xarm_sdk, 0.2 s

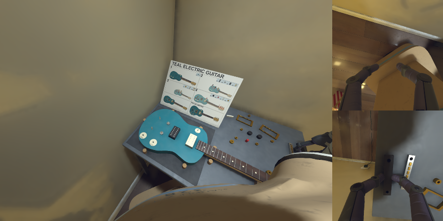R 52 -761 778, 0 0 -100, 71 71 0, 14, tips 0 -15 145, 0 16 146. L 50 330 431, 0 0 -100, 84 -54 0, 40, tips 0 28 146, 0 -28 147. Base. Head -20 49. Camera 93 -29 1343, 62 -23 -75, -34 -94 0
right.set_servo_cartesian([52.3, -761.4, 778.1, 179.9, 0.0, 134.9])
right.set_gripper_position(92)
right.move_thumb(0.0, -14.6, 145.4)
right.move_index(0.0, 15.6, 146.1)
left.set_servo_cartesian([50.2, 330.3, 430.8, 179.9, 0.0, 57.2])
left.set_gripper_position(268)
left.move_thumb(0.0, 28.4, 146.0)
left.move_index(0.0, -27.9, 146.5)
base.move(0.0, 0.0, 0.0)
head.move(-20.1, 48.6)

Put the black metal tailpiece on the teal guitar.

right.set_servo_cartesian([52.9, -760.3, 789.4, 179.9, 0.0, 134.8])
right.set_gripper_position(0)
right.move_thumb(0.0, 5.1, 135.7)
right.move_index(0.0, -14.4, 130.5)
left.set_servo_cartesian([50.2, 330.4, 430.6, 179.9, 0.0, 57.2])
left.set_gripper_position(269)
left.move_index(0.0, -28.3, 146.3)
